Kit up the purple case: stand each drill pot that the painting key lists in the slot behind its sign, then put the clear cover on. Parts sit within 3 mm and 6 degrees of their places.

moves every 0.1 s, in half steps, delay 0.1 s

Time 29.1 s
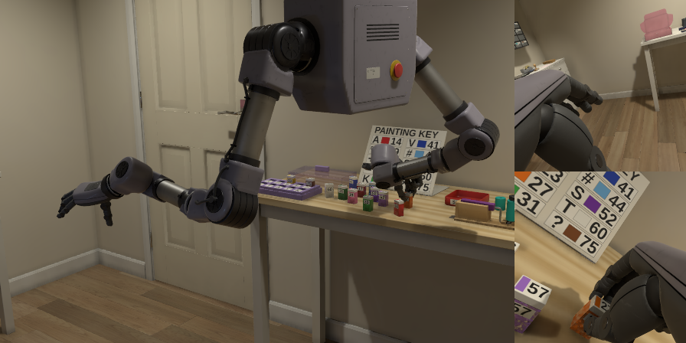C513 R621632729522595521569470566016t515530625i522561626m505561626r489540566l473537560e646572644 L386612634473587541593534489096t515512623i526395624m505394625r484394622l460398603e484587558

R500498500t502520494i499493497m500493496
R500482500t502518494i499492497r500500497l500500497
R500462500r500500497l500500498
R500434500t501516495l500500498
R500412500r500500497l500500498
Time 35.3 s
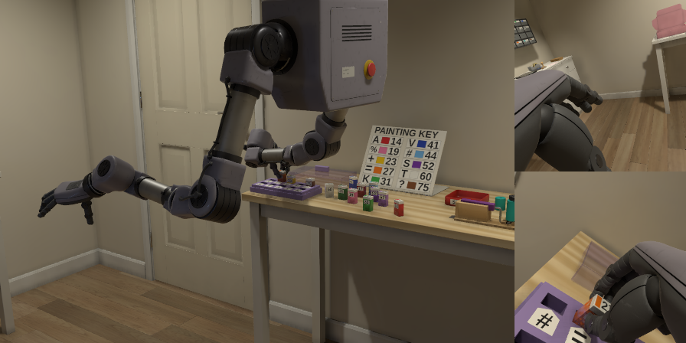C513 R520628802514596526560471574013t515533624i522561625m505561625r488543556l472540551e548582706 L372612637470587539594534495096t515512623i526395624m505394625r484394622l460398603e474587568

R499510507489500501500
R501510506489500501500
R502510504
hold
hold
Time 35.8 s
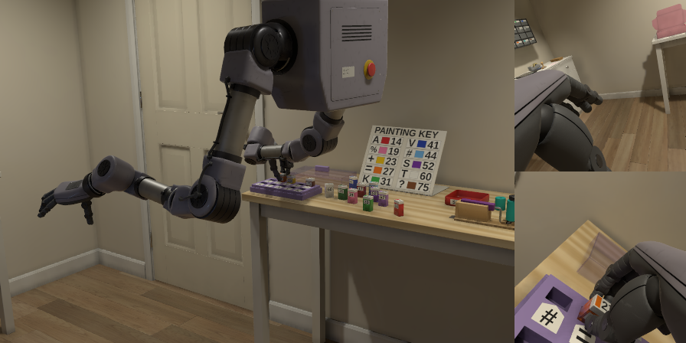C513 R521630804514598517560478577014t515533624i522561625m505561625r488543556l472540551e547580710 L372612637470587539594534495096t515512623i526395624m505394625r484394622l460398603e474587568

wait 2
Rt501513496i500493498m500495498
Rt500504499i500498500m500498500
R501498502t500499500i500501500m500501500
hold
R500498500i500501500m500501500
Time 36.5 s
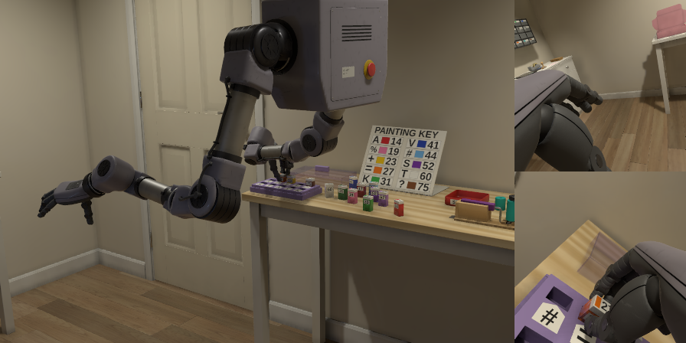C513 R521630804514598517560478577016t515531624i522562626m505562626r488543556l472540551e547580710 L372612637470587539594534495096t515512623i526395624m505394625r484394622l460398603e474587568

R500494500t500500499i500501500m500501500
R500478500t500498500i500503500m500503500
R502460499t500494500i501506500m500506500r500499503l500499502
R516454492r500499505l501498505
R536456483500498500500r500499505l501498506
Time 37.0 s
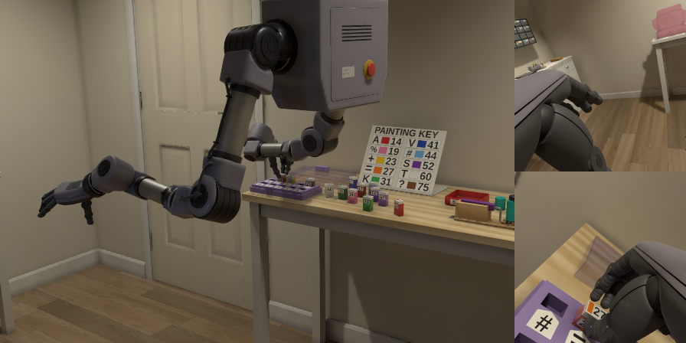C513 R521626804514598517560478577022t515528624i522566625m505566625r488543557l472540551e547580710 L372612637470587539594534495096t515512623i526395624m505394625r484394622l460398603e474587568

R564472471t500499500r500499505l500499505
R584488461501496497500r500499505l500500503
R594496456503496496500r500499504l500500502
R596500455504496498500
R598500454504496498500
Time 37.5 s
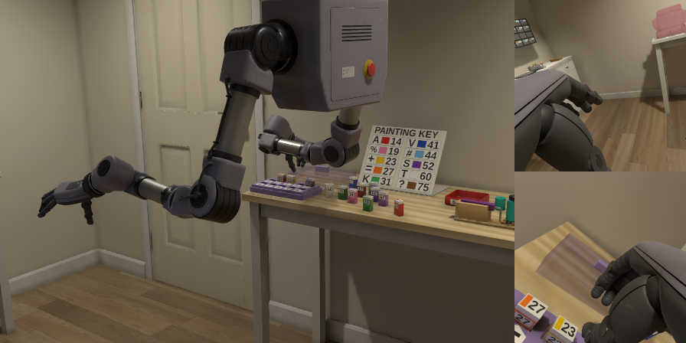C513 R540619795514597519558476578029t515525624i522569625m505569626r489541565l473538559e571589700 L372612637470587539594534495096t515512623i526395624m505394625r484394622l460398603e474587568

R598502454503496496500
R596500455501496497500
R596500455502496499500
R597500457504496498500
R596502455503496496500
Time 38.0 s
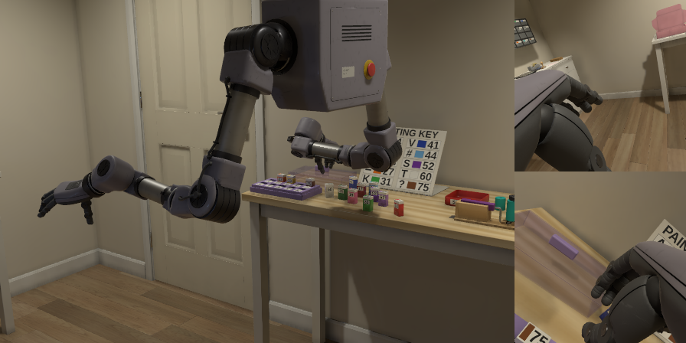C513 R563619784514597522554474580029t515525624i522569625m505569626r489540566l473538559e596588692 L372612637470587539594534495096t515512623i526395624m505394625r484394622l460398603e474587568

R594502456503496496500
R594502456
R593508458502498499500
R588514461502498499500
R571520468
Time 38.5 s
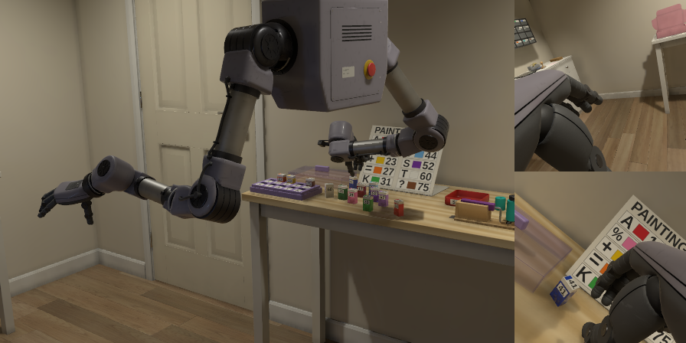C513 R588620773516596525551471581029t515525624i522569625m505569626r489540566l473538559e630571688 L372612637470587539594534495096t515512623i526395624m505394625r484394622l460398603e474587568

R548518475
R523512488500500500500
R509506495
hold
hold
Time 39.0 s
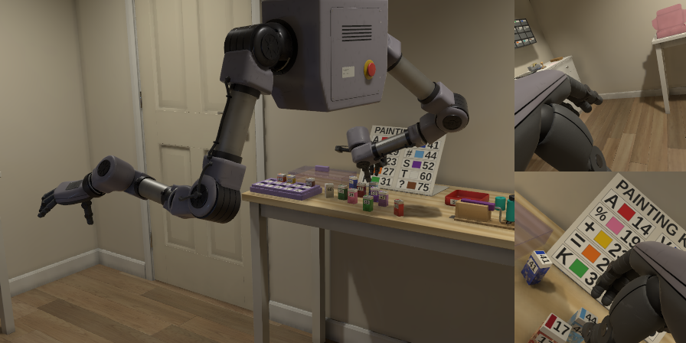C513 R599624767515595526551470581029t515525624i522569625m505569626r489540566l473538559e641560688 L372612637470587539594534495096t515512623i526395624m505394625r484394622l460398603e474587568

hold
R505512504
R507526510
R506534508
R505532504t500501500i500498500m500498500
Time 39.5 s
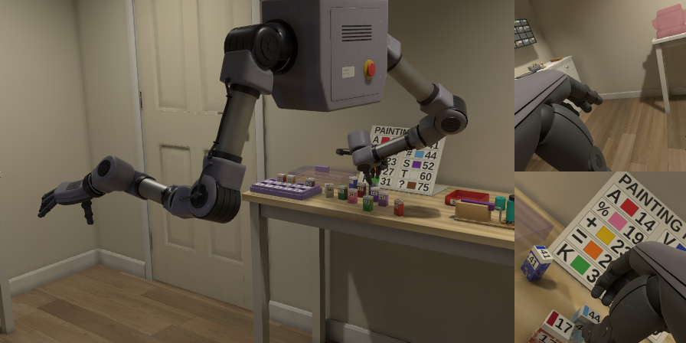C513 R600627768516595525551470581029t515525624i522569625m505569626r489540566l473538559e640561687 L372612637470587539594534495096t515512623i526395624m505394625r484394622l460398603e474587568

R503526501t500505500i499495500m500495500
R501518502i499495500m500495500
R498510501t500504500i499494500m500494500
R500504500t500504500i499494500m500494500
Rt500504500i499494500m500494500
